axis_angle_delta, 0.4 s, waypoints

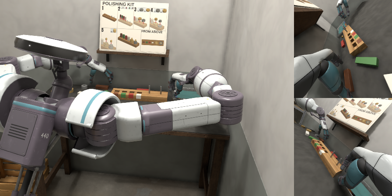R 882 -249 909, 24 29 -93, 60 71 38, 25, tips 21 35 153, 30 80 155, 5 81 154. L 923 286 869, 28 9 -96, -43 90 -4, 111, tips 21 8 153, 30 -123 155, 6 -123 154. Base. Camera -619 -655 1582, 84 33 -43, 37 -93 3

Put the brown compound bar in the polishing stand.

right position: -0.1 0.0 0.0; rotation: -0.14 0.33 -0.93 0.6; gripper: 2.6; thumb: 0.0 0.0 0.0; index: 0.0 0.1 0.0; middle: 0.1 0.1 0.0
left position: 1.2 0.3 -0.9; rotation: 0.19 -0.03 -0.98 11.9; gripper: 11.1; thumb: 0.0 0.0 0.0; index: 0.0 0.0 0.0; middle: 0.0 0.0 0.0
base: 0.0 0.0 0.0
